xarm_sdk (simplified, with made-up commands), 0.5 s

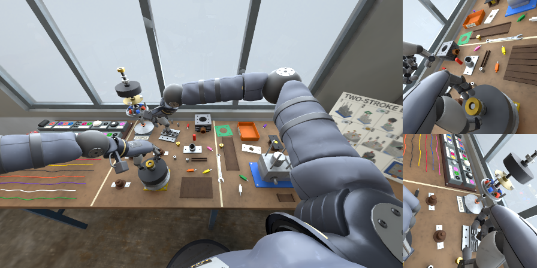R 601 -49 973, 0 0 -100, 87 49 0, 22, tips 17 21 107, 17 73 108, 6 43 74, -10 40 66, -21 39 60. L 481 34 922, 0 1 -100, -40 91 0, 39, tips 15 -20 125, 24 -74 125, 6 -74 125, -10 -41 66, -21 -39 60. Base. Head -24 45. Camera 125 -33 1386, 65 -29 -71, -41 -91 0
right.set_servo_cartesian([600.8, -49.4, 972.7, -179.9, -0.2, 119.7])
right.set_gripper_position(194)
right.move_thumb(16.6, 21.1, 106.7)
right.move_index(16.6, 72.6, 107.7)
right.move_middle(6.2, 43.5, 74.2)
right.move_ring(-9.8, 40.3, 65.9)
right.move_little(-20.9, 39.1, 59.9)
left.set_servo_cartesian([481.5, 33.7, 922.2, 179.8, 0.3, -156.1])
left.set_gripper_position(345)
left.move_thumb(14.8, -19.8, 124.8)
left.move_index(23.7, -73.7, 125.4)
left.move_middle(6.2, -73.7, 125.3)
left.move_ring(-9.8, -40.6, 65.9)
left.move_little(-21.1, -39.4, 59.7)
base.move(0.0, 0.0, 0.0)
head.move(-24.0, 45.0)

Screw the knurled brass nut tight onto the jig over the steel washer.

right.set_servo_cartesian([600.7, -49.5, 972.8, -180.0, -0.2, 119.7])
right.set_gripper_position(196)
right.move_thumb(16.8, 20.8, 106.5)
right.move_index(16.6, 73.3, 107.6)
right.move_middle(6.2, 43.5, 74.3)
right.move_ring(-9.9, 40.2, 65.8)
right.move_little(-20.6, 39.1, 60.0)
left.set_servo_cartesian([481.4, 33.5, 922.3, 179.7, 0.3, -156.2])
left.set_gripper_position(214)
left.move_thumb(14.9, -24.7, 124.0)
left.move_index(23.7, -64.4, 125.5)
left.move_middle(6.1, -64.5, 125.3)
left.move_ring(-9.9, -40.6, 65.3)
left.move_little(-20.8, -39.4, 59.9)
base.move(-0.1, 0.0, 0.0)
